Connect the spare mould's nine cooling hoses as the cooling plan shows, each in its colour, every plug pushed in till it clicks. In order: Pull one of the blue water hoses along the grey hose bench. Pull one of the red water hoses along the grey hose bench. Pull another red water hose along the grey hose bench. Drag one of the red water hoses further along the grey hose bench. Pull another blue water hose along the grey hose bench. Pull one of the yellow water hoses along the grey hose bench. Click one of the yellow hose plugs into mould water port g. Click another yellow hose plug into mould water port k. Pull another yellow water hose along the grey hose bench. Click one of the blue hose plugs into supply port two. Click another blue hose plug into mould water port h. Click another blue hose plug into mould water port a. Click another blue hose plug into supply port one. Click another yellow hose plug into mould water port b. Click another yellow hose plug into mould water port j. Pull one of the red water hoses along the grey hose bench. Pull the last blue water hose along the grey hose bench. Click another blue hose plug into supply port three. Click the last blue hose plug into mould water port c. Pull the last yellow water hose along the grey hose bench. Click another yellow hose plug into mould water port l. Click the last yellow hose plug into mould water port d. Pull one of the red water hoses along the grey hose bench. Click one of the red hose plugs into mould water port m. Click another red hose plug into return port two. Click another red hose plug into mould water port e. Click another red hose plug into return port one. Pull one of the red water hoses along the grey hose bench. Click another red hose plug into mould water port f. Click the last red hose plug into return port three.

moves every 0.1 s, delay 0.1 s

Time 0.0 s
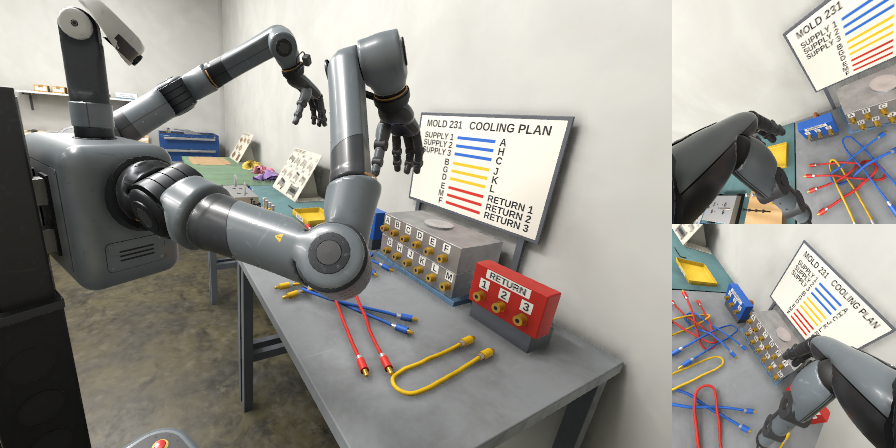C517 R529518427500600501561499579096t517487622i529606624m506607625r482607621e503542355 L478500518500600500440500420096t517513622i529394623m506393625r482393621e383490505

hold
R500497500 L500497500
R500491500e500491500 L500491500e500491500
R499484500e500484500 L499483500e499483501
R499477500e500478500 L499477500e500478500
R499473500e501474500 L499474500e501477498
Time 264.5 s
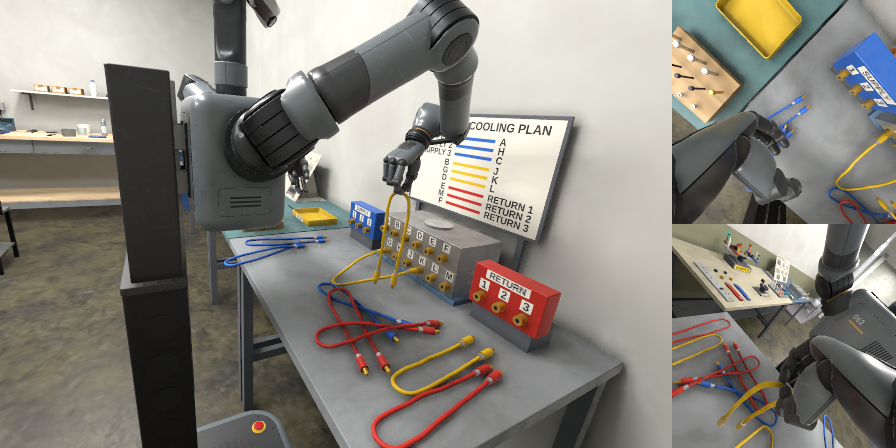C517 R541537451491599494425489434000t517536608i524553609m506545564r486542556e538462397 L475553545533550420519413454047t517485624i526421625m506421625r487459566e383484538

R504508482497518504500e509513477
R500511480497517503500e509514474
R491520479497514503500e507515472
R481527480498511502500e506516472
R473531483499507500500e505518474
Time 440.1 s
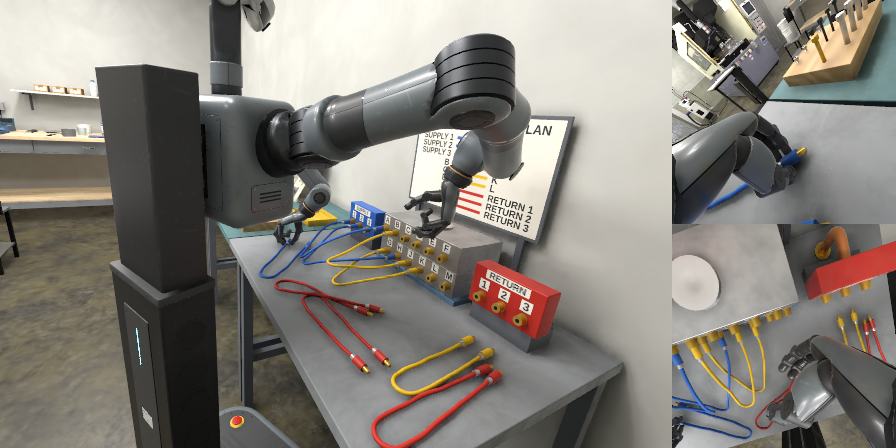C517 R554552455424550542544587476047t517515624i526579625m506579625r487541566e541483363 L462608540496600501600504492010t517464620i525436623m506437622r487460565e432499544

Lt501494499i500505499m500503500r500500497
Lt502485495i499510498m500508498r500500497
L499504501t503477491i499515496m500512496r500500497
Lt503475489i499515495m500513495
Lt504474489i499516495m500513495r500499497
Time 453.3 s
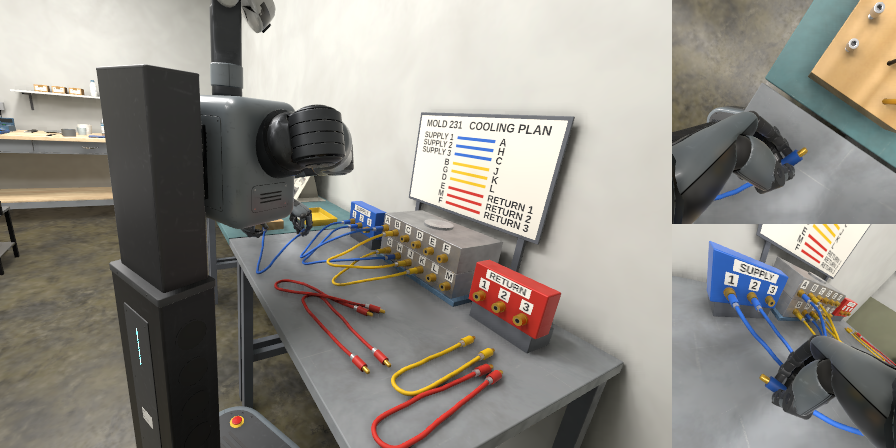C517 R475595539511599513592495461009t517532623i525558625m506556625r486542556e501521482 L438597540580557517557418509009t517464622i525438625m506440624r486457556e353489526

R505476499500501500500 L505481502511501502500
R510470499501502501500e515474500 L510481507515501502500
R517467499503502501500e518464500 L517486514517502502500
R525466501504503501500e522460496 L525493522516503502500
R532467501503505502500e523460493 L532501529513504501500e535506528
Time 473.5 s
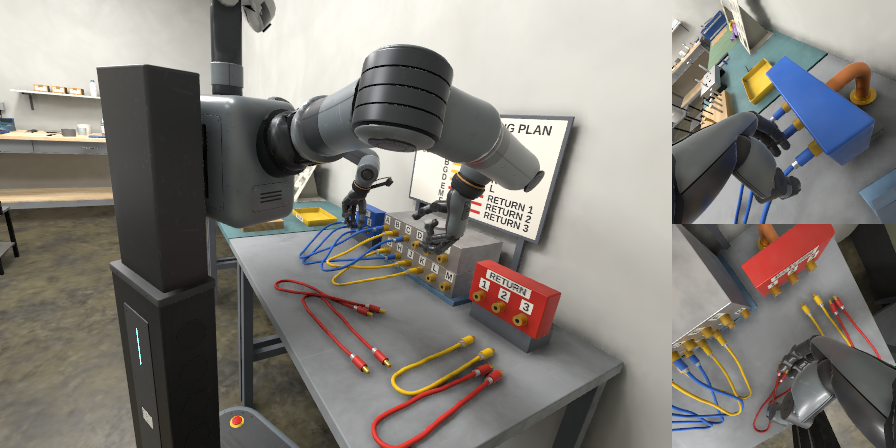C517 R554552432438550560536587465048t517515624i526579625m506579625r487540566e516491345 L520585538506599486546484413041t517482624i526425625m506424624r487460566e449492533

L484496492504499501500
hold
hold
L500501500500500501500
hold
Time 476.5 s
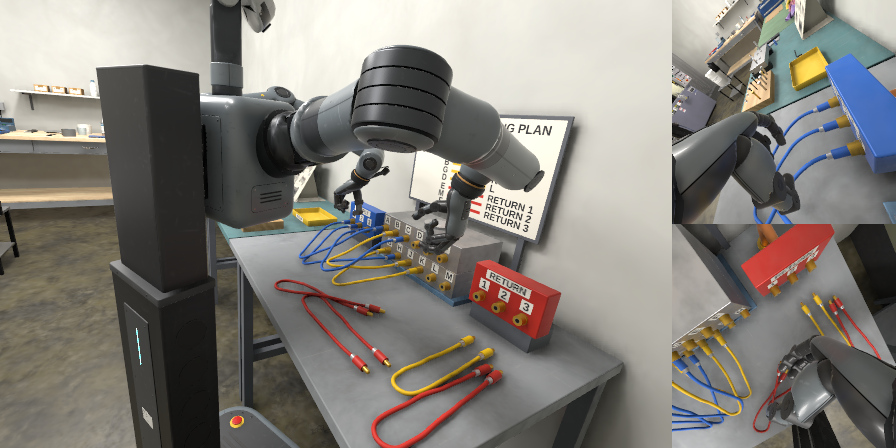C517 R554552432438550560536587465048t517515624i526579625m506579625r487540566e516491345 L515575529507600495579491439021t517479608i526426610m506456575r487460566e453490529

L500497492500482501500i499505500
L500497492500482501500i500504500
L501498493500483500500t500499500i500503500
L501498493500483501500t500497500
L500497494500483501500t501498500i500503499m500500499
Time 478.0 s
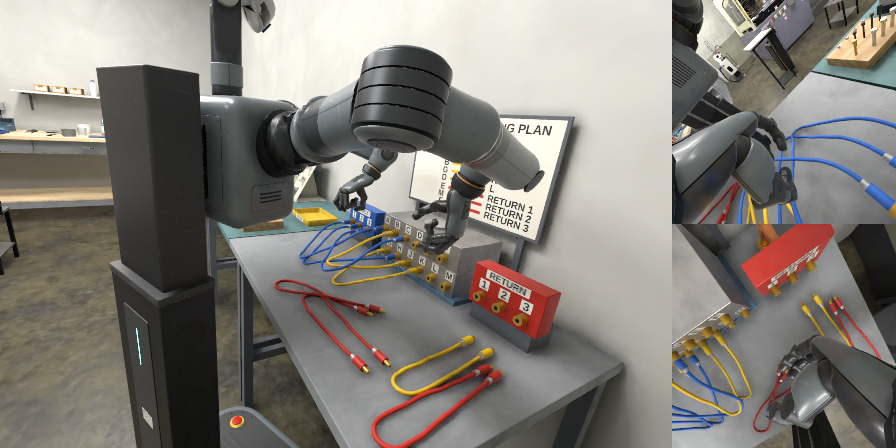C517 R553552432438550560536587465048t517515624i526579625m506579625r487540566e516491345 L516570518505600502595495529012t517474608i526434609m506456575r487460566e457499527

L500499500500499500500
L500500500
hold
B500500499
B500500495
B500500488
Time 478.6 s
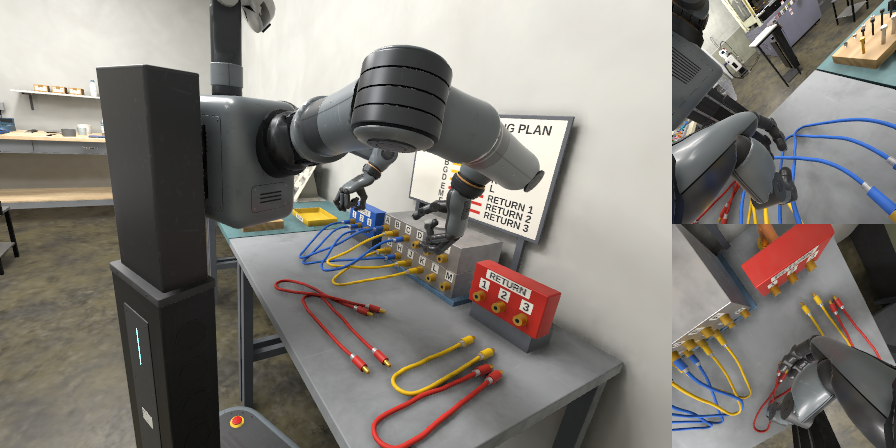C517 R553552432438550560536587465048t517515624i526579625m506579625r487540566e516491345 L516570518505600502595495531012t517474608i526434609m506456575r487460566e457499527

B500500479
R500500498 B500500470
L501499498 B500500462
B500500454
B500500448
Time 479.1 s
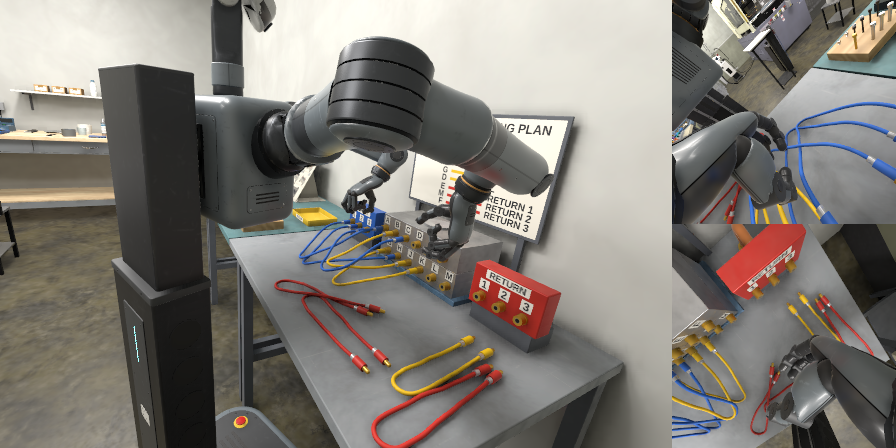C517 R553552419444550566532587462048t517515624i526579625m506579625r487540566e505491335 L526569509505600501598495521012t518474608i526434609m506456575r487460566e469499523

B500500442
B500500437
B500500432
R499500499501500500500 L500500499 B500500427
B500500423
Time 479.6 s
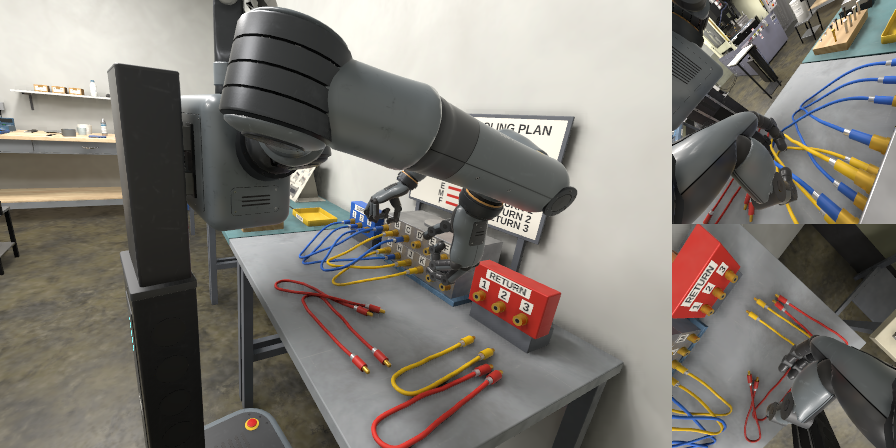C517 R548552391462550578522587455048t517515624i526579625m506579625r487540566e480491321 L543569485505600500600495497012t518474608i526434609m506456575r487460566e492499512

B500500420
B500500419
R500499500 B500500418
B500500418
B500500419
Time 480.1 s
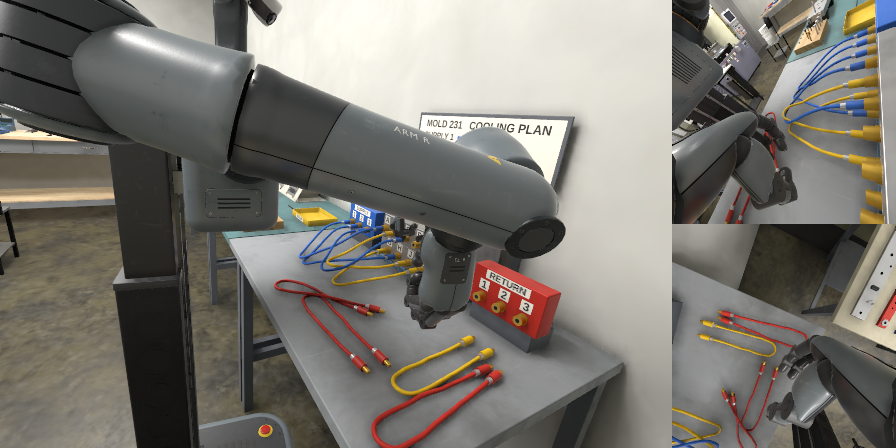C517 R532552358487549586508587451048t517515624i526579625m506579625r487540566e445491312 L555570449505600498594495467012t518474608i526434609m506456575r487460566e515499490

B500500421
B500500424
B500500428
B500500432
B500500438
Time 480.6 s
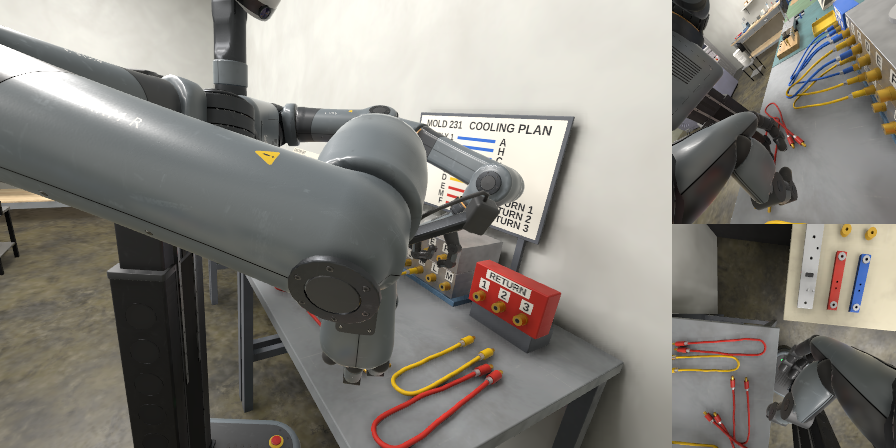C517 R508552332512549586494587451048t517515624i526579625m506579625r487540566e413491313 L557569413504600497581495441012t518474608i526434609m506456575r487460566e530499464

R500500501 B500500444
L500500501 B500500451
B500500458
B500500465
B500500473
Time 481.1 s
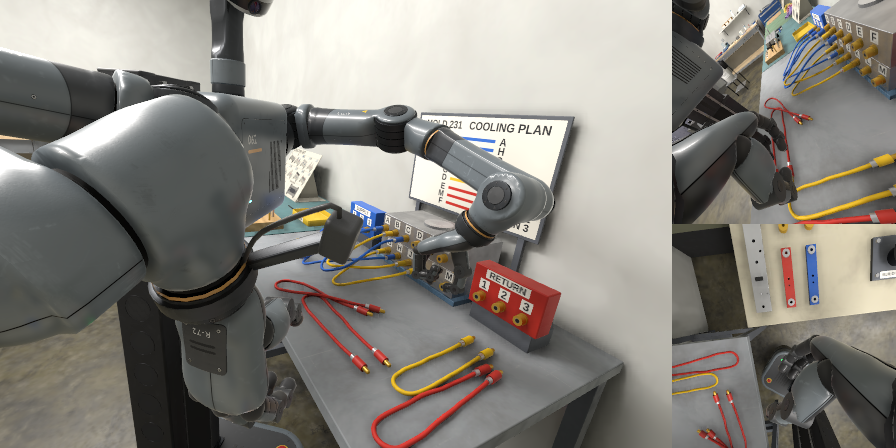C517 R489552320529549582484587453048t517515624i526579625m506579625r487540566e392491319 L552569389504600496568495427012t518474608i526434609m506456575r487460566e535499446

R501500501 L501500501 B500500482
L501500502 B500500491
hold
R501499501
hold
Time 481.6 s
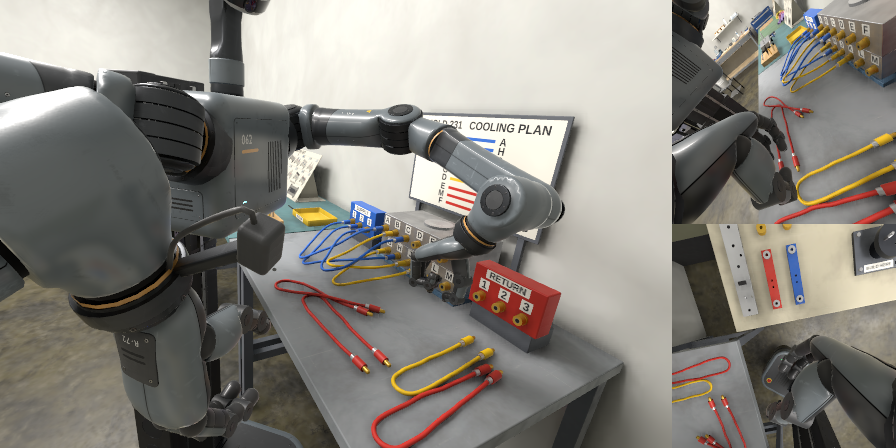C517 R484552318533549581482587454048t517515624i526579625m506579625r487540566e389491320 L550570384503600496564495424012t518474608i526434609m506456575r487460566e536499443

hold
R500500500
hold
hold
L499502500500497500500
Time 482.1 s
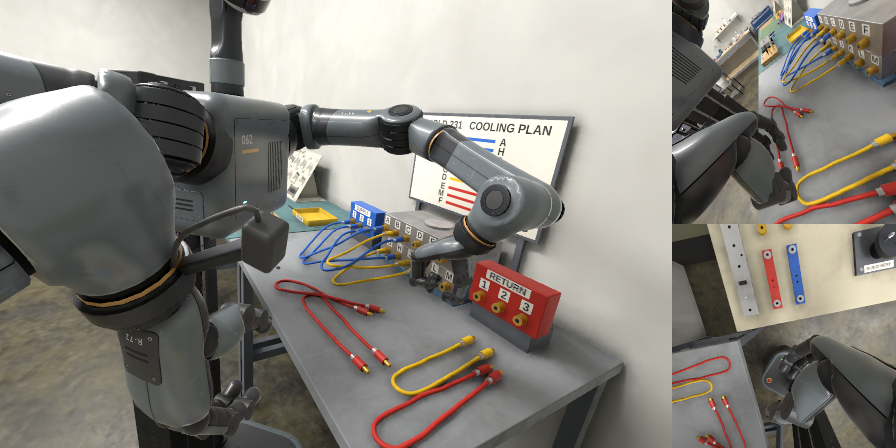C517 R484552318533549581482587454048t517515624i526579625m506579625r487540566e389491320 L550570384503600496564495424012t518474608i526434609m506456575r487460566e536499443

R499500500 L497504499500494500500
L495508497500490500500
R498500500 L494512496500485501500
R498500500500501500500 L493514495500482501500
L492515495501482501500
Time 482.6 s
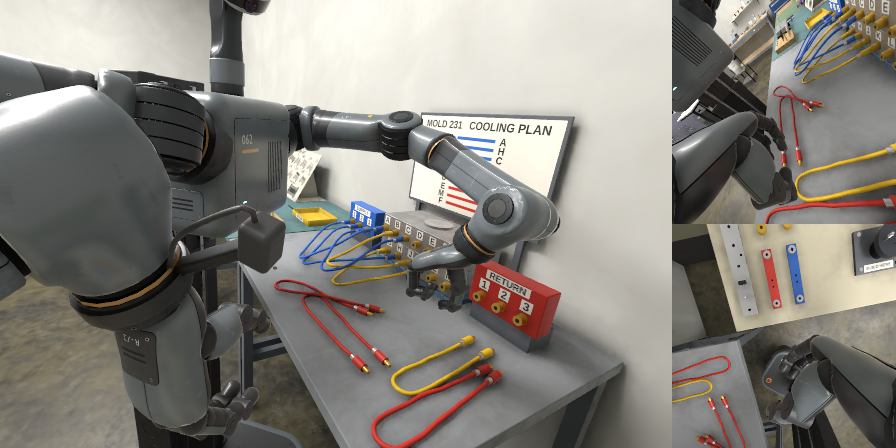C517 R483552318533549580482587454048t517515624i526579625m506579625r487540566e388491321 L547575383504600497580496440012t518474608i526434609m506456575r487460566e536504444

R499499499 L490515494500482501500
R498500499 L490515494500482500500
R498500499 L491515494500481500500
R498500500 L491515494500481501500
R498500500500501500500 L491515495500482501500
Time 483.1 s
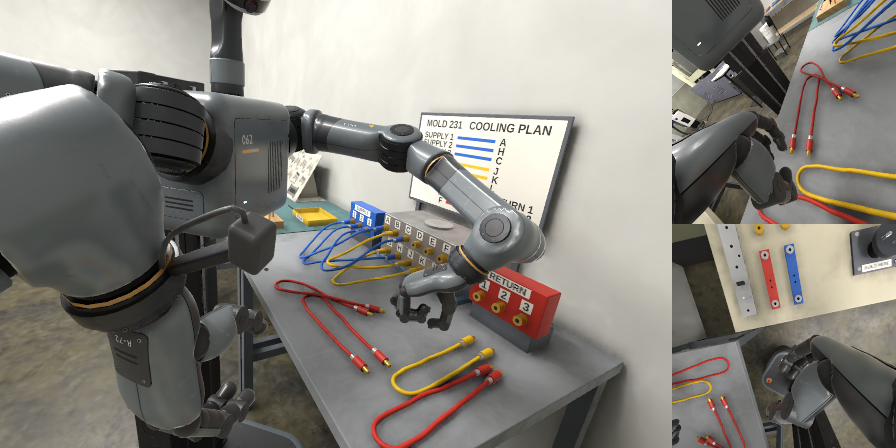C517 R482552317533549580482587454048t517515624i526579625m506579625r487540566e388491321 L542583379503600500596497472012t518474608i526434609m506456575r487460566e537511446

R498500500e500495502 L491515495500482501500
Re502491501 L491514495499481501500
R498500500 L492514495499481501500
R498500500 L493514495499482501500
R498499499500501500500 L493514496500482501500
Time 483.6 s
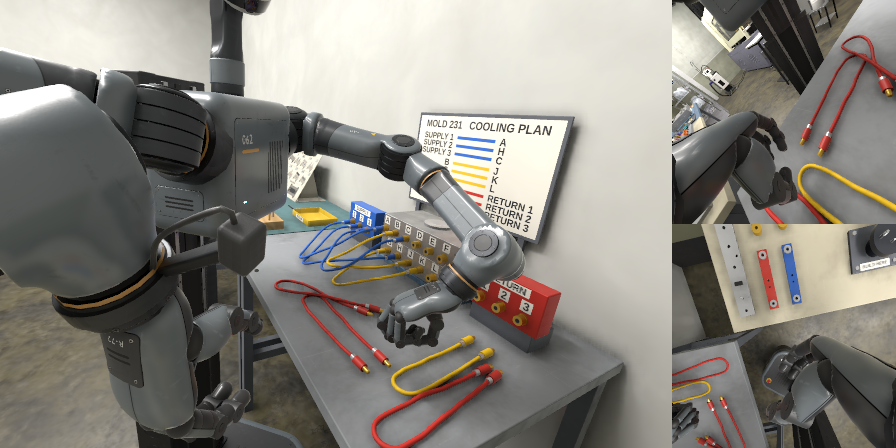C517 R481552317534549580481587454048t517515624i526579625m506579625r487540566e387489322 L538591376502600500600498507012t518474608i526434609m506456575r487460566e538516451

R498499499 L493513496500482501500
R498500499 L494512497499482501500
R498500500 L496512498499482501500
Re501495501 L497511499499483501500
R499500500 L498508499499488500500
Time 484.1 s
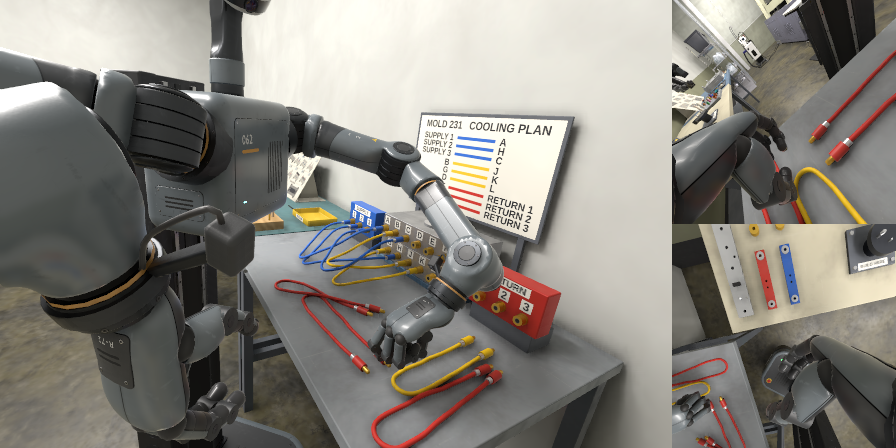C517 R481552316535549580481587455048t517515624i526579625m506579625r487540566e387488323 L535598374500600500591500541012t518474608i526434609m506456575r487460566e540520459

L498504499500493500500
L499502499500497500500
hold
hold
hold
L501505500
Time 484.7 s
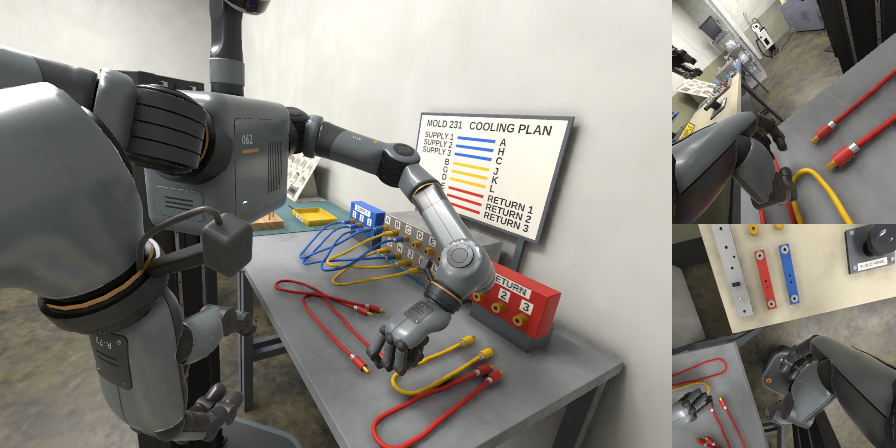C517 R480552316535549580481587455048t517515624i526579625m506579625r487540566e387488323 L534600373500600500588500547012t518474608i526434609m506456575r487460566e540521460

L502512500
L503519499
L505523498500499500500
L503521498
L502517500
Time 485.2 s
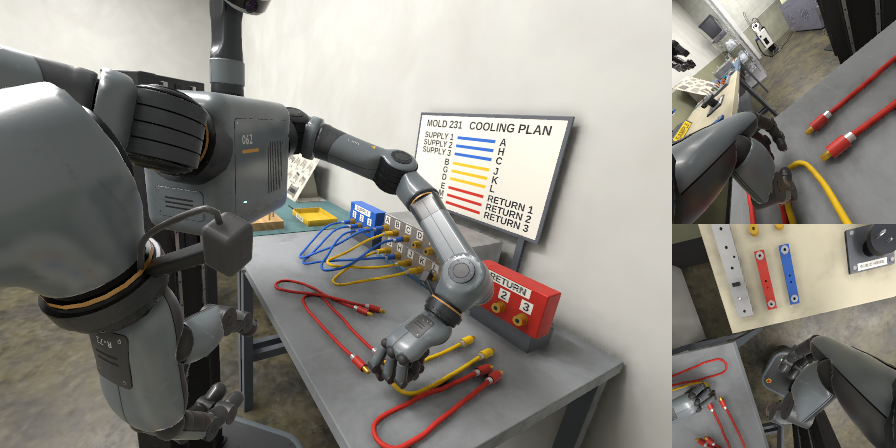C517 R480552316535549580481587454048t517515624i526579625m506579625r487540566e387488323 L536609373500600500588500547012t518474608i526434609m506456575r487460566e537527457

L501513500
L500510500
L500506500
L500506501
R501500499500500501500 Lt499501501i500499501
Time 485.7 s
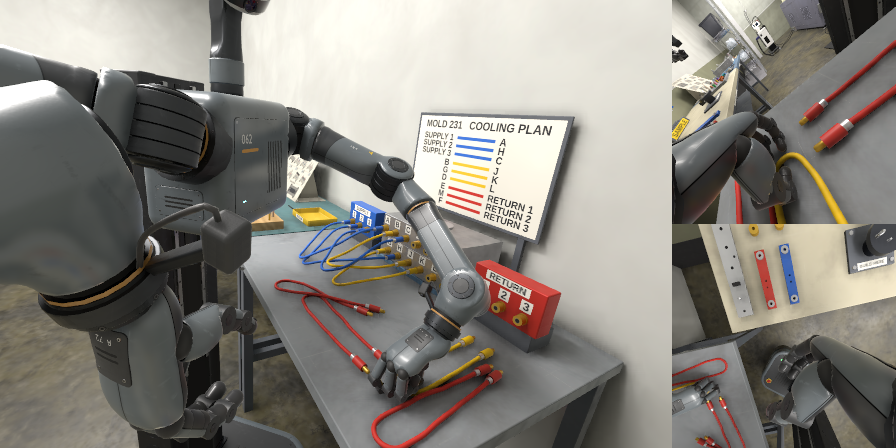C517 R480552317535549580481587454048t517515624i526579625m506579625r487540566e387488323 L536613373500600500588500547012t518473607i526434608m506456575r487460566e536529456

hold
Li500498502
Lt500498501i500501501
Lt500496501i500504501
hold
Li500504501
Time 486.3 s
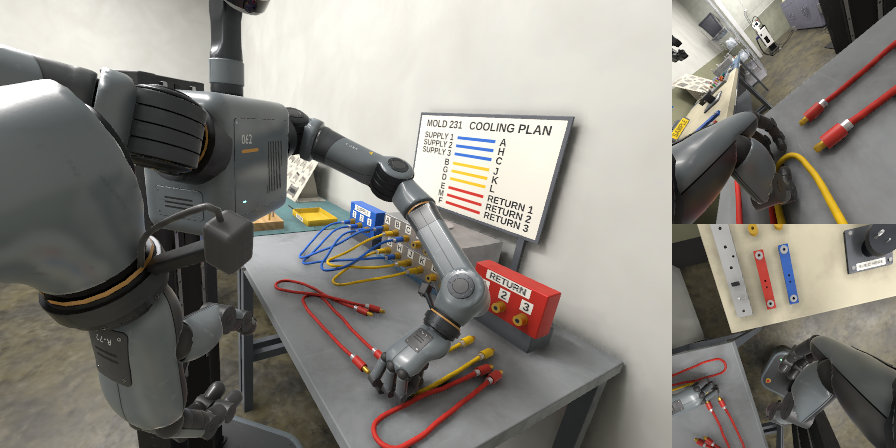C517 R480552316534550580480587454048t517515624i526579625m506579625r487540566e387487323 L536613373500600500588500547009t518472607i526436608m506456575r487460566e536529456

Lt500498501i500504501
Lt500498501i500504501
Lt500498501i500504501
Lt500498501i500504501
Lt500498501i500504501
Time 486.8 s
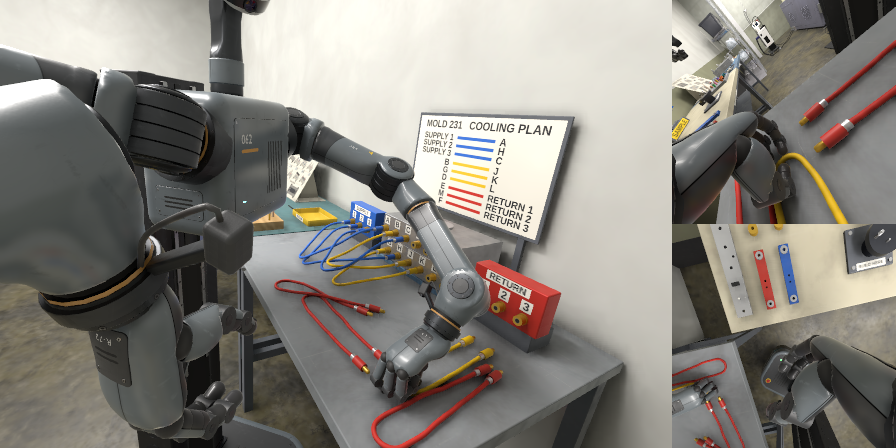C517 R480552316534550580480587454048t517515624i526579625m506579625r487540566e387487323 L536613373500600500588500547003t518469607i525442608m506456575r487460566e536529456

Lt500497501i500504501
Lt500497501i500504501
Lt500497501i500504501
L501506501t500496501i500504501
Lt500496499i500503498m500500499
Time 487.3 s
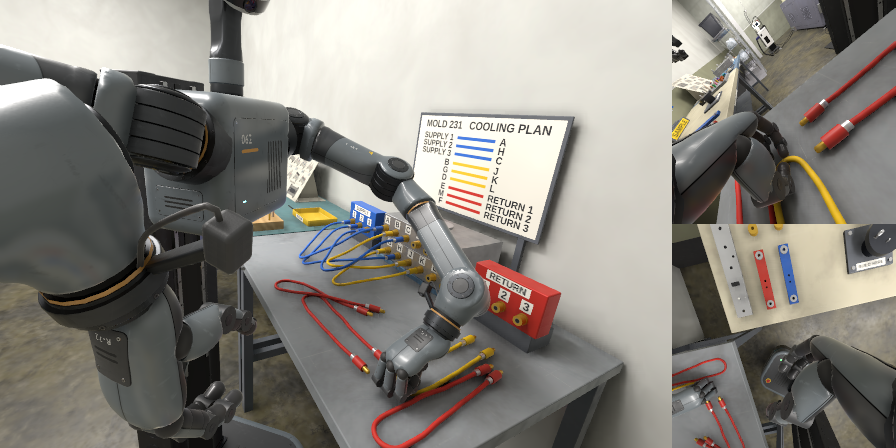C517 R480552316534550580480587454048t517515624i526579625m506579625r487540566e387487323 L536612373500600500588500547000t518467607i525446609m506456575r487460566e536529456

Lt501488495i499510493m500500497r500499498
Lt503481490i499517488r500500497
Lt503480490i499518488m500500497
Lm500500497r500500497
Lm500500497r500500497
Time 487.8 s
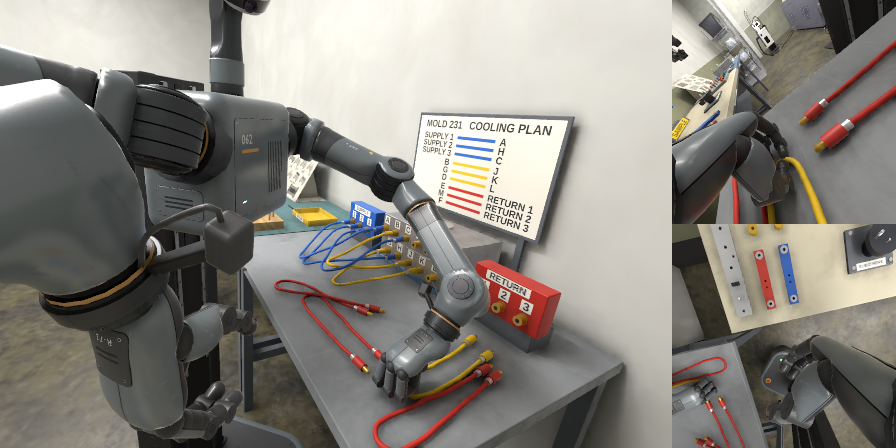C517 R480552316534550580480587454048t517515624i526579625m506579625r487540566e387487323 L536613373500600500588500547000t518464606i524448607m506456572r487460564e536529456

Lm500500497
Lm500500497r500500497
Lm500500497
Lm500500497r500499497
L501504501m500500497
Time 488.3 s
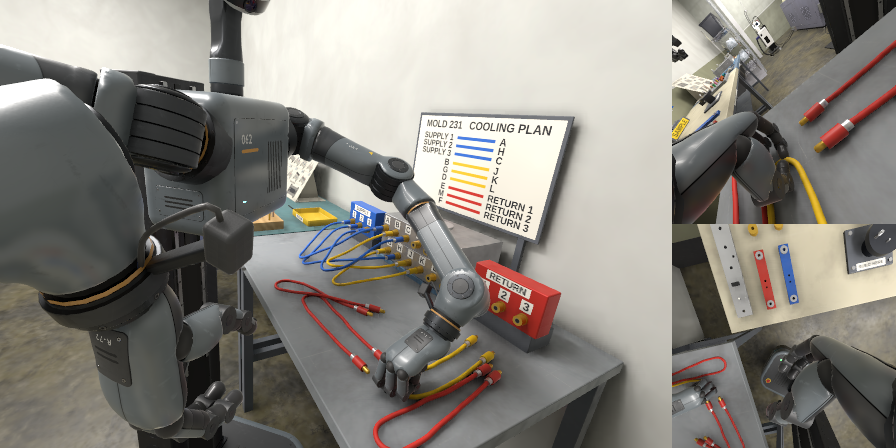C517 R480552316534550580480587454048t517515624i526579625m506579625r487540566e387487323 L536613373500600500588500548000t518464606i524448607m506456567r487460559e536529456

L501502501499501501500m500500497r500499498
L502497502498501503500m500499498r500499499
L502493502498500505500r500499499
L501486501497500507500t503481490i499518488r500499499
L501481501496500508500i499518487
